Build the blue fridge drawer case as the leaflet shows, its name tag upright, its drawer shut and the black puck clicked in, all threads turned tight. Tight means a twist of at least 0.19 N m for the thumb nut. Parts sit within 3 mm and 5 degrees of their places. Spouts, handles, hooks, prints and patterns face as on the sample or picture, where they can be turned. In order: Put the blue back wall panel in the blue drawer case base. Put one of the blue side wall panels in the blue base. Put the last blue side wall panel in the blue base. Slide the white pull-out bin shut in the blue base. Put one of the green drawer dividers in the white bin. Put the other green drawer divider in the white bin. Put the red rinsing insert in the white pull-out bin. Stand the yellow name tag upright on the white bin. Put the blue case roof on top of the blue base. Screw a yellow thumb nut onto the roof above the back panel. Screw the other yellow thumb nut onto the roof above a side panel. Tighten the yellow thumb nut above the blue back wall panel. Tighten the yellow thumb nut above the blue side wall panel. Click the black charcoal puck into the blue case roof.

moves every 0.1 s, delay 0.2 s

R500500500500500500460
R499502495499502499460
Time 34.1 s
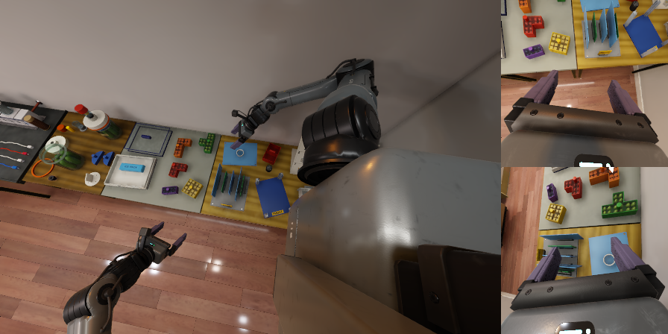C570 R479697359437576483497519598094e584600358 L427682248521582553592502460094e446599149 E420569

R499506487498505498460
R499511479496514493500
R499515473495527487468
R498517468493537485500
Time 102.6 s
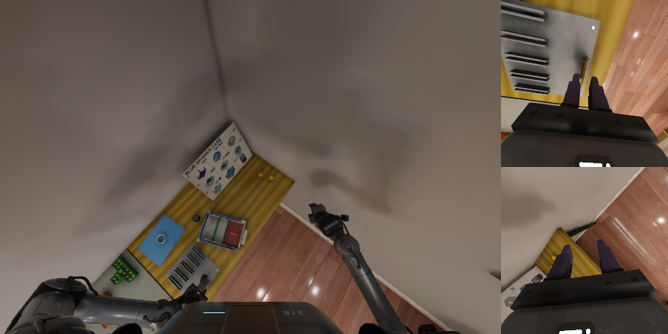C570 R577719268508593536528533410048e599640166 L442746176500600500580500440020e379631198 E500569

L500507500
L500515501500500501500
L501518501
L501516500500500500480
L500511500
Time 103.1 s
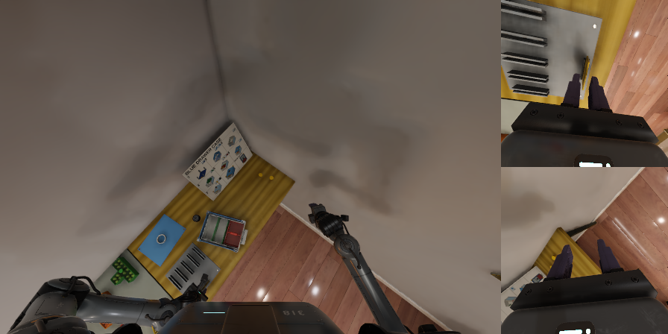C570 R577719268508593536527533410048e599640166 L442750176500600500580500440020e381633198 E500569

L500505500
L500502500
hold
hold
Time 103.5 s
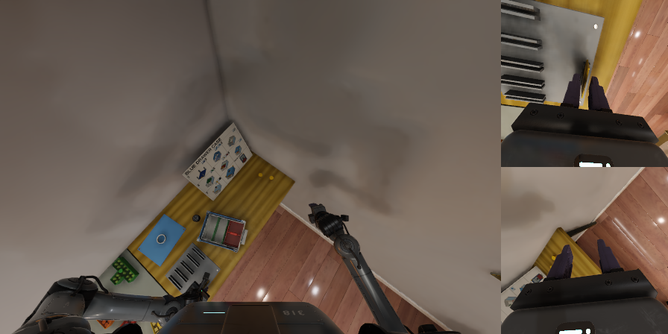C570 R577719268508593536528533410048e599640166 L442755176500600500580500440020e383635198 E500569

hold
hold
hold
L500490500
L500479501
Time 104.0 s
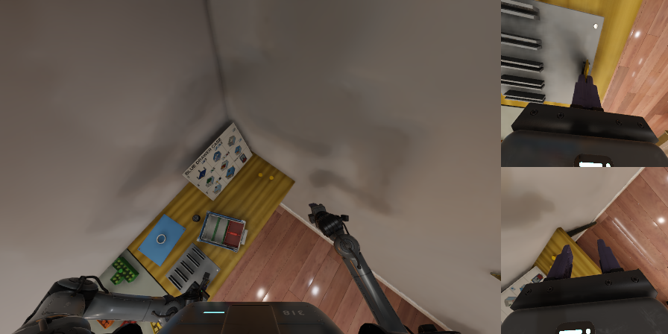C570 R577719268508593536528533410048e599640166 L442755176500600500580500440001e383635197 E500569

L501465502500498498500
L505455505501496495500
L515453516505494487500
L526457528508493478500
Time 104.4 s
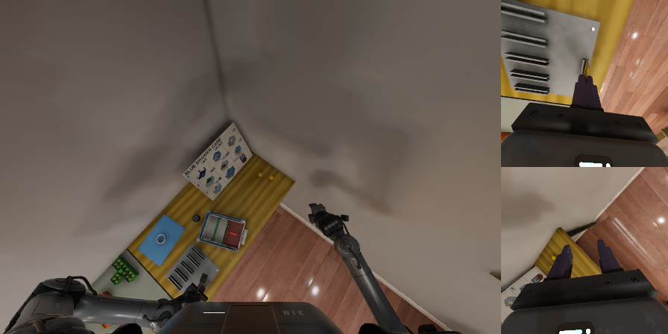C570 R577719268508593536528533410048e599640166 L443743177502600500581498441001e379631198 E500569

L535470539508492476500
L540484545506491478500
L542493548502492485500
L539498547498493494500
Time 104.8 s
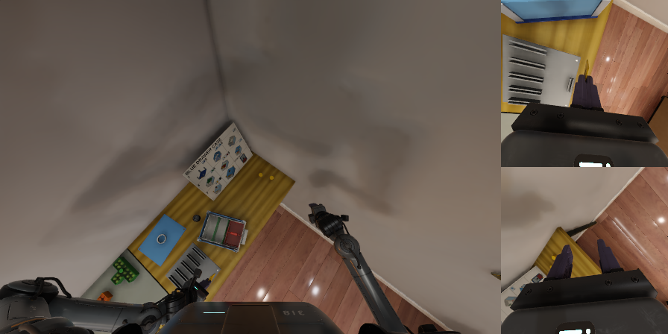C570 R577719268508593536527533410048e599640166 L455727191530595512584480450001e370621199 E500569

L537500546495493501500
L535501544494493506500
L527501535493494510500
L518501525493495512500
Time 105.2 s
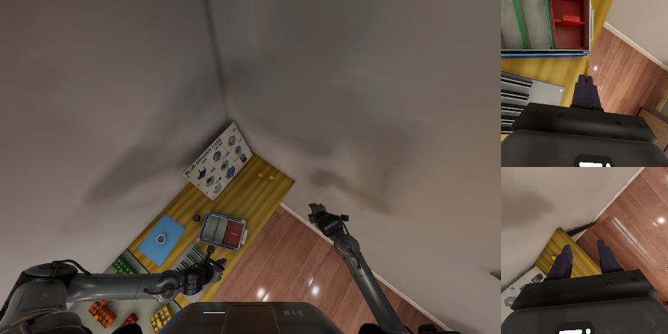C570 R577719268508593536527533410048e599640166 L472727212535593513588472461001e375626208 E500569

L514502521493496513500
L515503521493497513500
L520506527494496513500
L524511532494494513500
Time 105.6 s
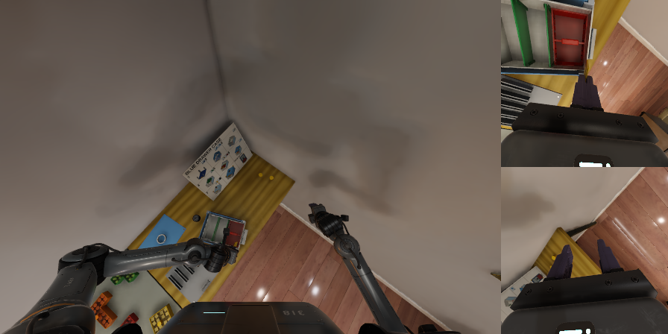C570 R577719268508593536527533410048e599640166 L480727224518598505594485469001e388635217 E500569

L519515525496496508500
L511517512498499503500
L502513504
hold
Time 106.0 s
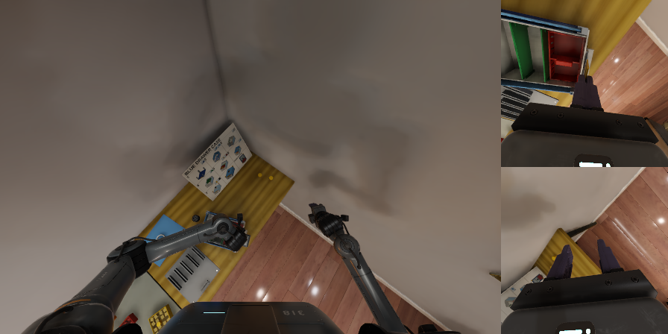C570 R577719269508593537528533410048e598640166 L488732236503600499597496476001e410647220 E500569

hold
hold
hold
hold
L500506499
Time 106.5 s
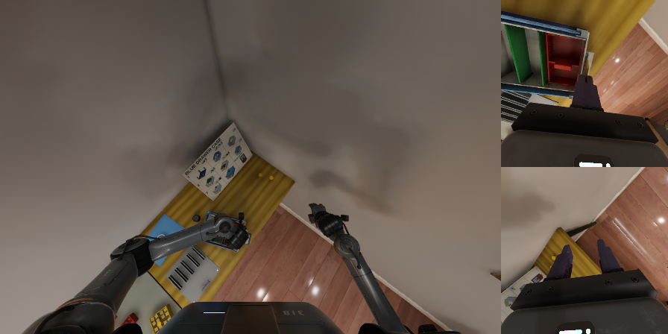C570 R577719268508593536528533410048e599640166 L489735236503600499597497476001e412647221 E500569

L500512499501499500500
L500512500
L498508500
L498508501
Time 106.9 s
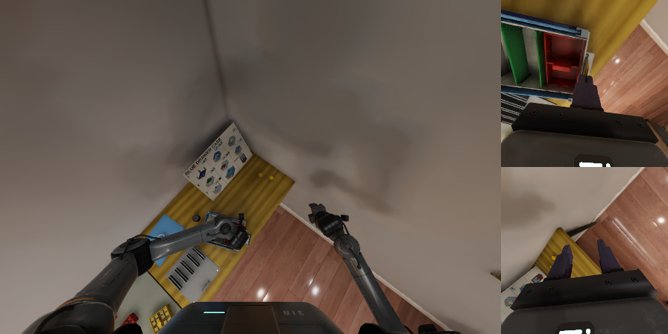C570 R577719268508593536528533410048e599640166 L489738236503600499597497477001e412647222 E500569

L499510500
L500512500
L500514500500500500514
L500511500
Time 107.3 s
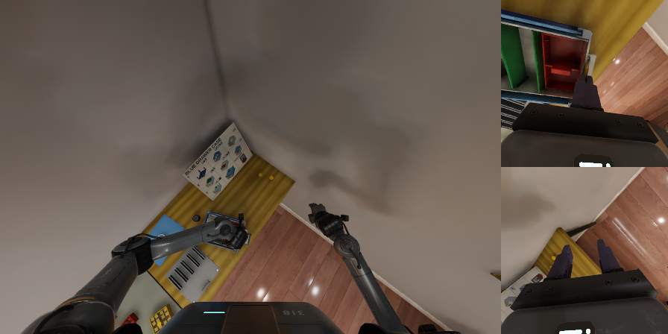C570 R577719268508593536527533410048e599640166 L488741236503600499597497477001e412647223 E500569

L500506500
hold
hold
hold
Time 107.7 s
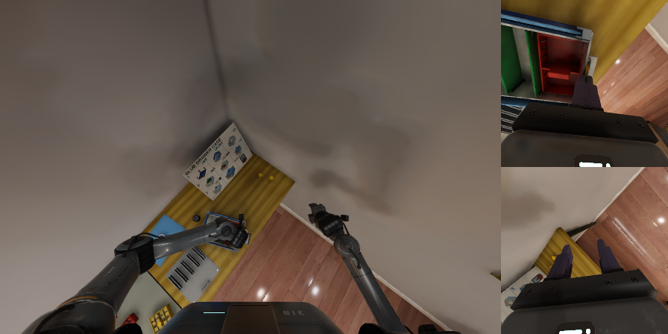C570 R577719268508593536528533410048e599640166 L488746236503600499597497477005e413647223 E500569

hold
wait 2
L500489500
L498476500
L487466500500498500500
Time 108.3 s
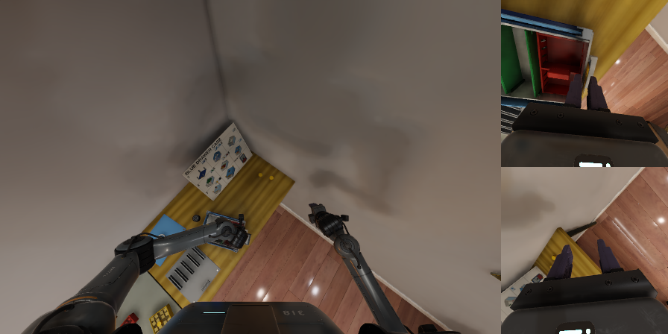C570 R577719268508593536528533410048e599640166 L488746236503600499597497477015e413647223 E500569

L474461500501495501540
L457471500506490502540
L447484501511485502540
L450494501512486502540e449466502
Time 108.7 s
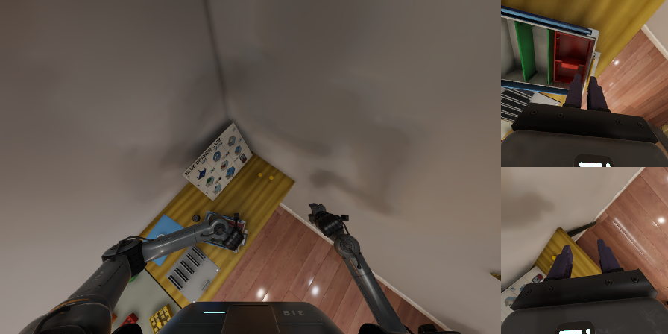C570 R577719268508593536528533410048e599640166 L483732236503600500598497480015e406645220 E500569

L460498502513488501540e462466513
L466499503513489501532e473470517
L462499501512489501500
L459499502512488499500
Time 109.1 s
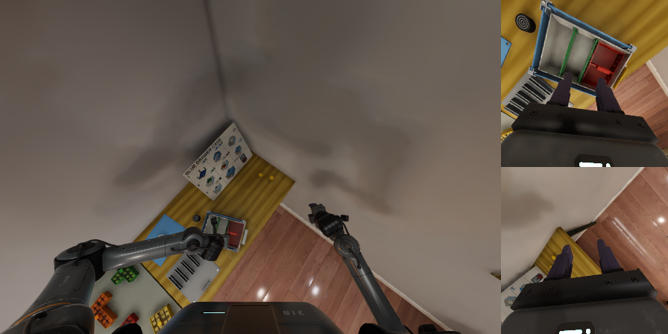C570 R577719268508593537527533410048e599640166 L462728237499598519600501500052e385632220 E500569

L457499502512487498500
L451499500510486498500e486485497
L444500499506484496500e472482468
L439500498504483494500e466475457
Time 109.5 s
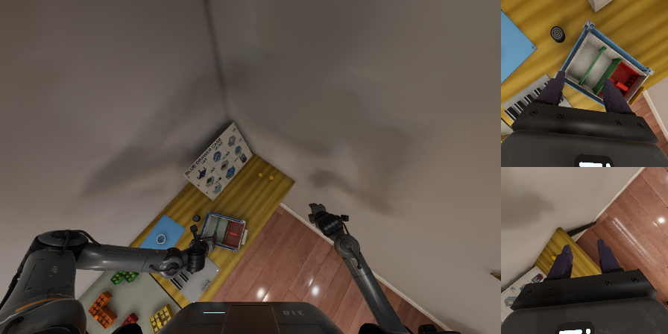C570 R577719268508593537527533410048e599640166 L445727237494593535598499519070e378621227 E500569

L437500498503483493500
L438500499500483493500
L439500498497483493500
L439502496492483492500
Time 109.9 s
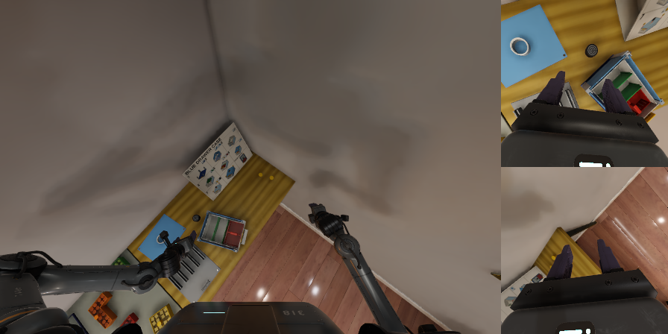C570 R577719268508593536528533410048e599640166 L418727235492591540590490542070e365610213 E500569

L440505494485482491500
L443513494481482491500
L450526493480482493500
L463540494483483495500e511523522
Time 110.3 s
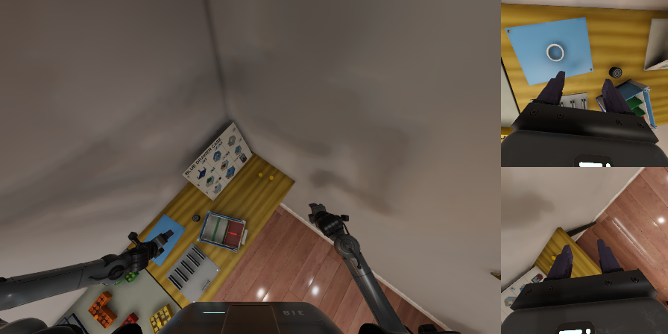C570 R577719268508593536527533410048e599640166 L391728233494596526574486566070e357594206 E500569

L481550497489485497500e519538526
L493548499494490499500
L499536498497495500500
L500521500
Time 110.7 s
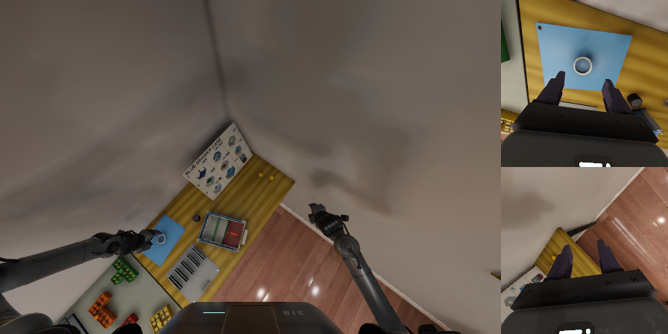C570 R577719268508593536527533410048e599640166 L374744231500600502553498585070e361602213 E500569

L500509501
hold
hold
hold
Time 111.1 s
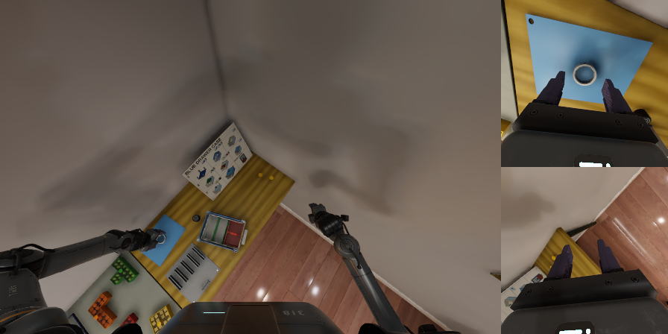C570 R577719268508593536528533410048e599640166 L374755231500600499549501587070e367612216 E500569

L500507500
L500515500
L501518500
L500516500501500500460
L499510500501500500460
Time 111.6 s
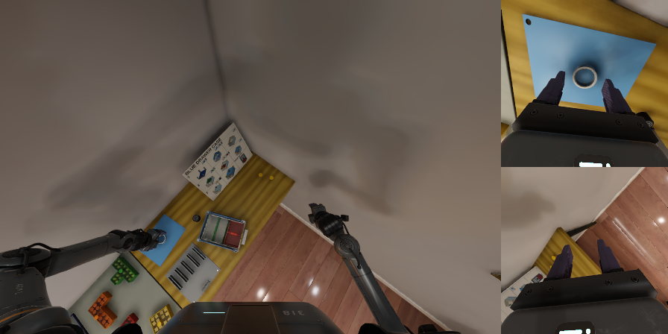C570 R577719268508593536527533410048e599640166 L374759230500600499549501587070e369615217 E500569

L500505500500500500460
hold
L500501500500500500460
L500500499500500500460
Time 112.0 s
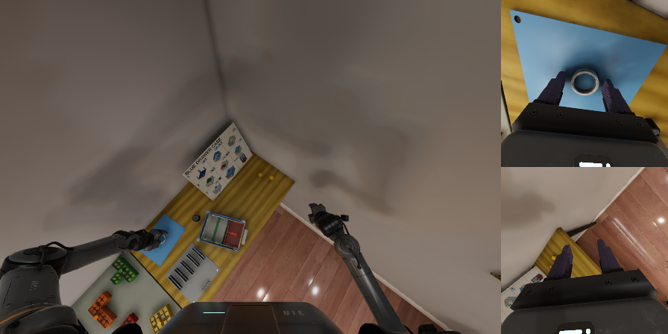C570 R577719268508593536528533410048e599640166 L374763231500600500549500587062e372619217 E500569

L500500499500500500490
L500500500500500500490
L500500500500500500490
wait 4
L500490500
L500477500500499500500
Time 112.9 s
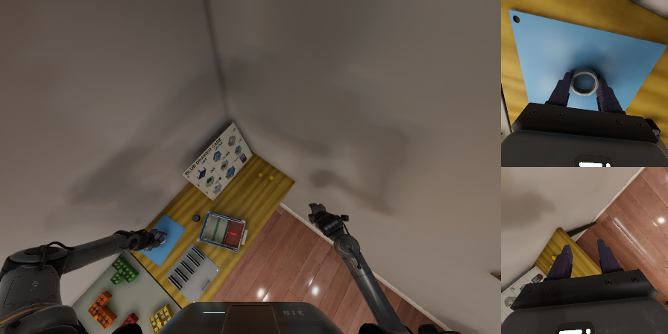C570 R577719268508593536528533410048e599640166 L374764231500600500549500587048e372619217 E500569

L498461501500494500500
L500449500500488500500
L508443501500479500500
L520446502500471499500
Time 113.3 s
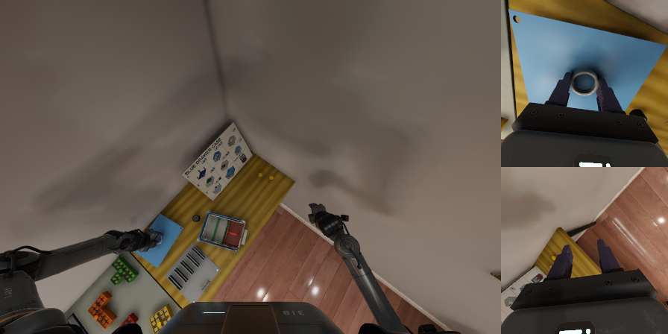C570 R577719268508593536528533410048e599640166 L374751230499600500543500590048e366610215 E500569

L537458506500467499500
L551473507500467499500e499494504
L560487508500467500500
L562496508500467500500
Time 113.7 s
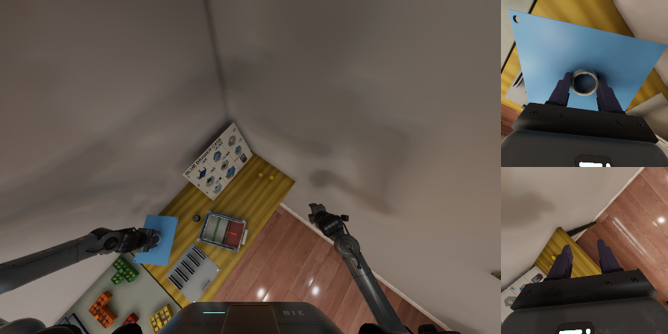C570 R577719268508593536527533410048e599640166 L386730232500600500500500600048e358594208 E500569

L563500507500467499500
L562500507500467499500
L562500508499467499500
L562500508499467499500
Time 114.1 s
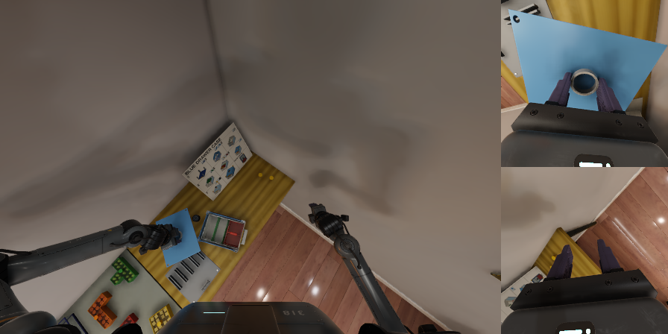C570 R577719268508593536528533410048e599640166 L413728236500600501451499587048e362601215 E500569

L562500508500467500500e532536522
L561501508500468500500e537536521
L558504508500471500500e540536517
L552509506500476500500e540534512
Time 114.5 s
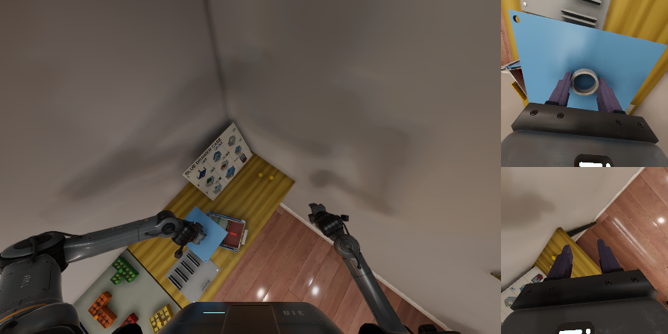C570 R577719268508593536527533410048e599640166 L440728240500600500415500552048e373617224 E500569

L536515504500485500500e531525506
L518518502500494500500e519514502
L505511501500498499500
L501503500
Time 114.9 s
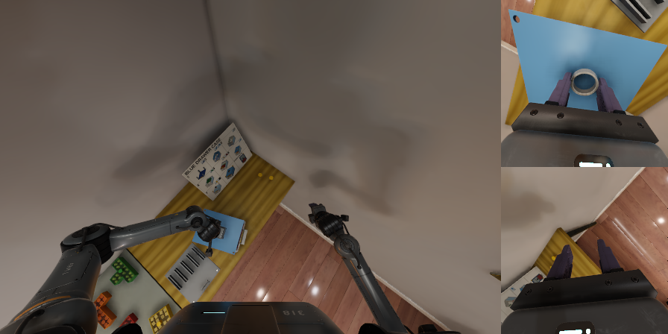C570 R577719268508593536528533410048e599640166 L460733243500600500403500525048e390631230 E500569

L499499500500500500500
hold
hold
L500504500
L500508500
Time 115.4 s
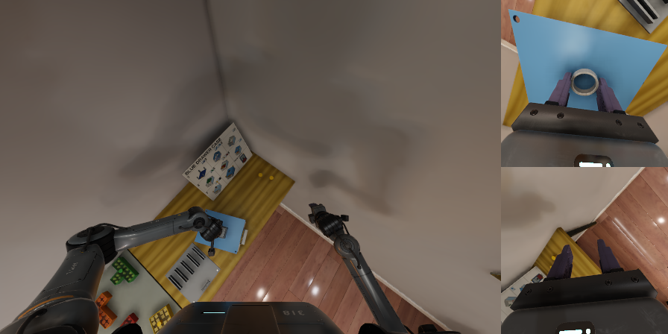C570 R577719268508593536528533410048e599640166 L461735243500600500403500524048e391633230 E500569

L500509500
L500507500
L500506500
L500506500
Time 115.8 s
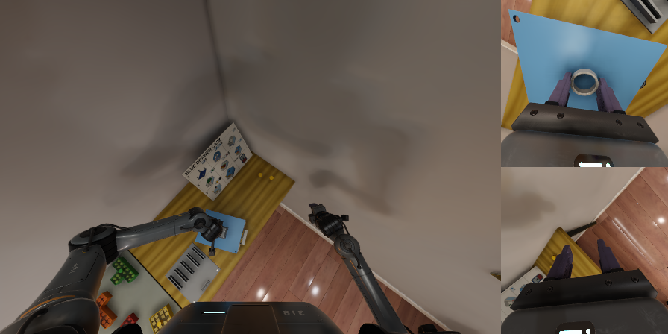C570 R577719268508593536527533410048e599640166 L460738243500600500403500524048e392634229 E500569

L500505500
L499503500
L499501500
L500501500500499500500
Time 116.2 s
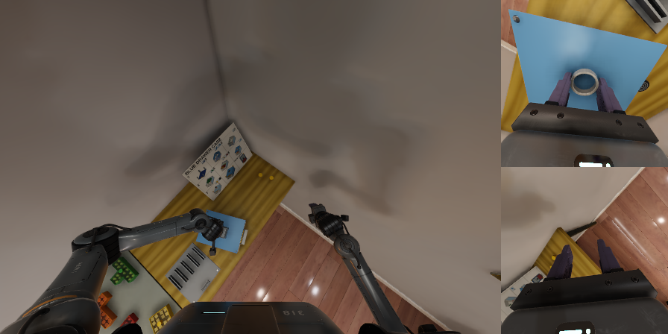C570 R577719268508593536527533410048e599640166 L461741243500600500403500524048e393634229 E500569

hold
hold
L500499500500500500500
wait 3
L500500500500500500515
hold
hold
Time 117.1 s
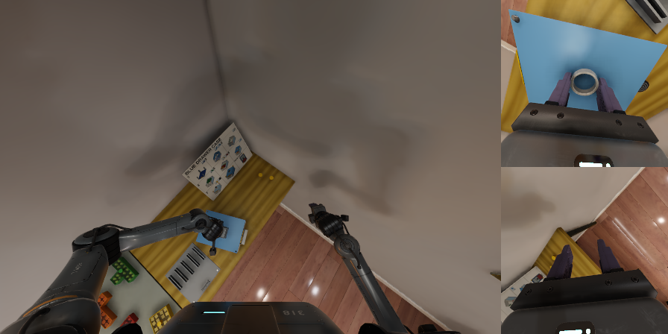C570 R577719268508593536528533410048e599640166 L460742243500600500403500523048e393635229 E500569

hold
hold
hold
L500496500
L500487500
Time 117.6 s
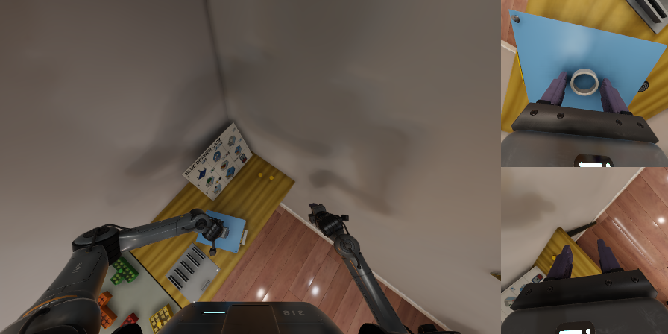C570 R577719268508593536528533410048e599640166 L461741243500600500403500523063e393635229 E500569

L498475501503495499500
L494462502510484498500
L489460502515476496497
L485472502514476494500e465475481
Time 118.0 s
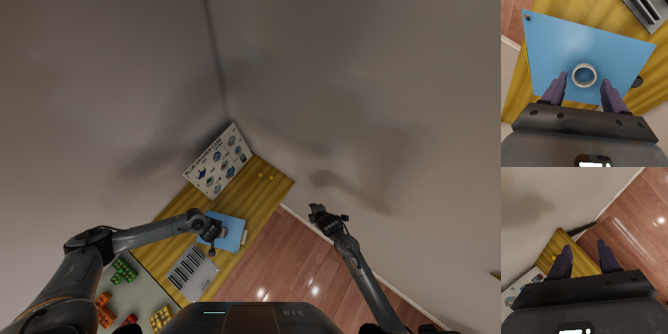C570 R577719269508593537528533410048e599640166 L460733243501600504401500517063e390633228 E500569

L481482501513479493500e469473485
L479485502513480493500e474475487
L478488501511482494500
L478493501509486494500
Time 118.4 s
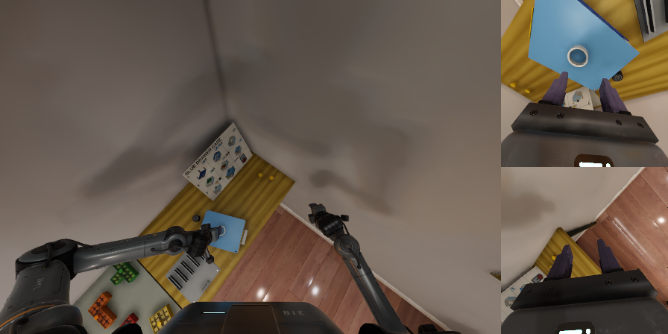C570 R577719268508593536528533410048e599640166 L453722244504597526402508483060e376623219 E500569

L483497501506492496500
L492499500503497499500
hold
L501501500
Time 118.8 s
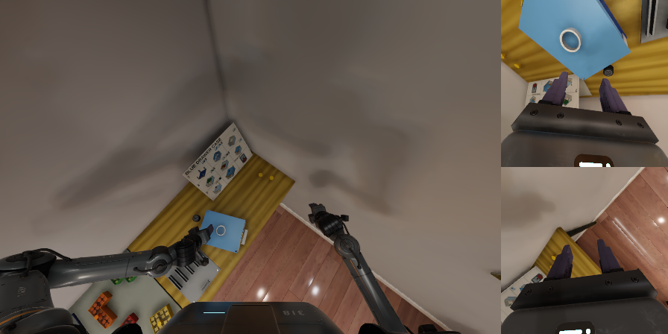C570 R577719268508593536527533410048e599640166 L445719244505593536407517468060e369616215 E500569

L500501500500500500500
hold
L500500500 B500500501
B502503510
B504508525
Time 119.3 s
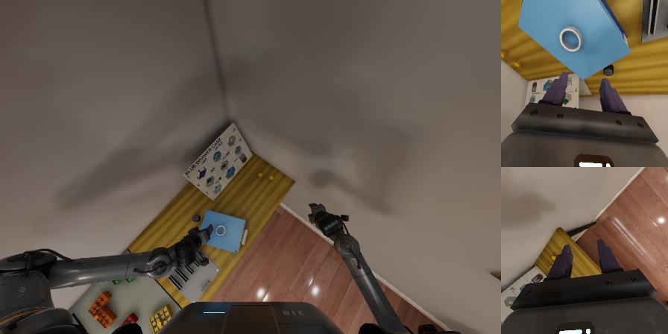C570 R577719268508593536527533410048e599640166 L445719244504593537407518467060e369616214 E500569

B506513541
B508517554
B509520562
B509521565
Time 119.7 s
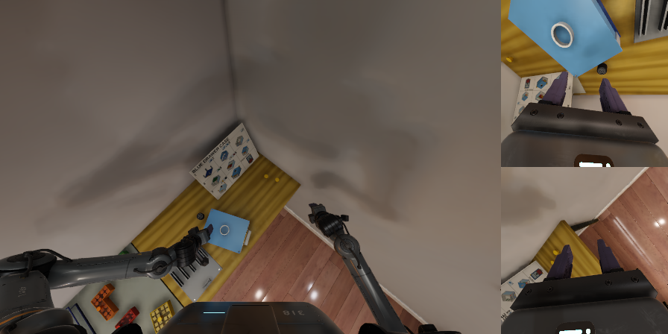C568 R576716274508593536527533410048e596638172 L443716250505593537407518468060e367614221 E500569

B509521565
B509519560
B507516550
B505512537
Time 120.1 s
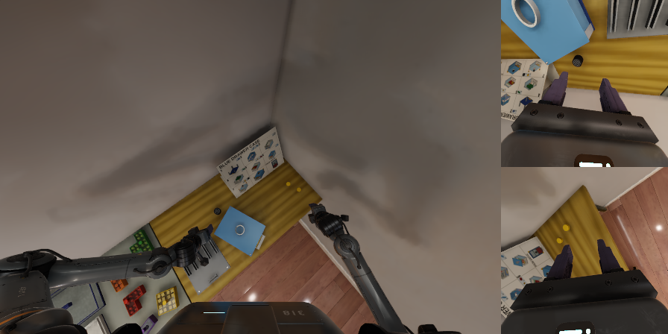C569 R577714280508593537528533410048e599635178 L445713254504593537407518466060e369611224 E500569

B503507522
hold
hold
hold
